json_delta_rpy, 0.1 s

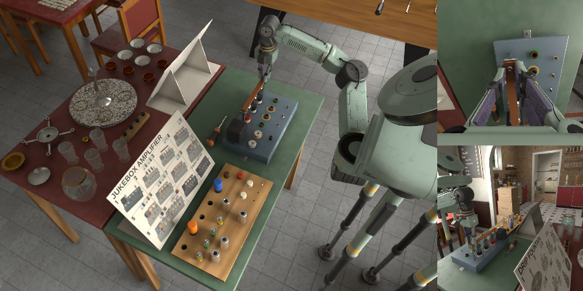R 684 -339 161, 0 0 -100, -100 9 0, 16. Base. Camera 303 780 1189, 29 -53 -79, -89 -46 -2

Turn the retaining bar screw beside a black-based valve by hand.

{"arm": {"position": {"x": -1.6, "y": -0.4, "z": 0.0}, "rotation": {"roll": 0.0, "pitch": 0.0, "yaw": 12.8}}}
